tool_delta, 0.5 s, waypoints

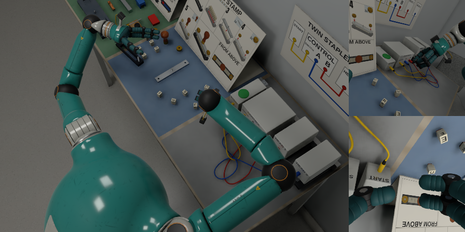R 71 1181 686, 11 87 48, -90 -12 42, 24, tips 0 -21 129, 12 20 131, -12 20 131. L -168 1058 879, 92 7 -38, -33 -39 -86, 126, tips 0 75 145, 12 -74 147, -12 -74 147. Base. Camera 1310, -6 88 47, 100 7 0

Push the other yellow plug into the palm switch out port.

R514517481491470465500t500500500i500500500m500501500 L500500500 B500500500
